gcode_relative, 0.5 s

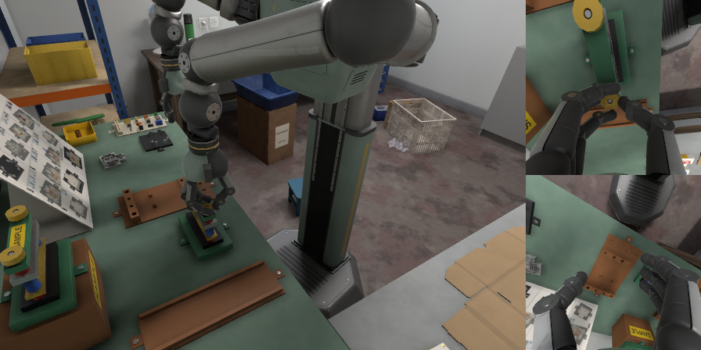R 378 -188 210, -2 4 -100, -34 94 4, 79, tips 0 -49 145, 23 47 147, 0 48 147, -23 47 147. L 486 88 137, 3 -1 -100, -89 46 -3, 22, tips 0 15 142, 23 0 140, 0 -24 147, -23 0 139. Base. Camera 751 564 600, -54 -61 -58, -75 66 0

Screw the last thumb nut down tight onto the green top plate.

T1 G91 G1 X0.4 Y0.2 Z-0.1 A0.0 B0.0 C0.0 S79.6
T2 G91 G1 X1.1 Y-0.1 Z-0.6 A-0.1 B0.7 C-59.7 S7.7
T2 M100 (thumb) 0.0 14.8 9.9
T2 M100 (index) 0.0 -7.5 3.9
T2 M100 (middle) 0.0 -9.9 5.2
T2 M100 (ring) 0.0 -8.3 3.9
